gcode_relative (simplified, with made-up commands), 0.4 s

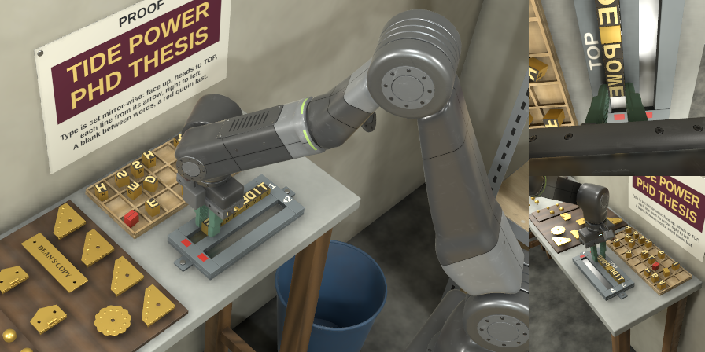R 538 102 32, 0 0 -100, -99 16 0, 20. Camera -40 883 1149, 37 -60 -71, -80 -59 8

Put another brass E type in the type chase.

G91 G1 X0.0 Y-0.1 Z0.0 A0.0 B0.0 C0.0 S32.0
